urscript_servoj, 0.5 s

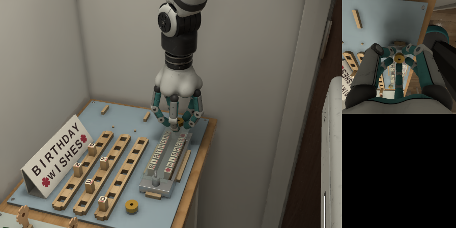R joints 35 42 112 0 25 -167, 451 -276 62, 0 0 -100, -67 75 0, 32, tips 0 -24 147, 23 -7 147, 14 19 147, -14 20 147, -23 -7 146. Torso joints 769. Base. Camera 234 445 597, 25 -78 -57, -95 -31 0
servoj([0.6156, 0.7402, 1.9554, -0.0010, 0.4410, -2.9149])
rq_move(204)
set_thumb([0.000, -0.024, 0.147])
set_index([0.023, -0.007, 0.147])
set_middle([0.014, 0.019, 0.147])
set_ring([-0.014, 0.020, 0.147])
set_little([-0.023, -0.007, 0.146])
set_torso([0.769])
set_base([0.000, 0.000, 0.0000])

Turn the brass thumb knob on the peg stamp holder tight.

servoj([0.6158, 0.7402, 1.9554, -0.0006, 0.4413, -2.9139])
rq_move(242)
set_thumb([0.000, -0.019, 0.147])
set_index([0.016, -0.005, 0.147])
set_middle([0.011, 0.016, 0.146])
set_ring([-0.010, 0.014, 0.146])
set_little([-0.014, -0.004, 0.147])
set_base([0.000, 0.000, 0.0005])
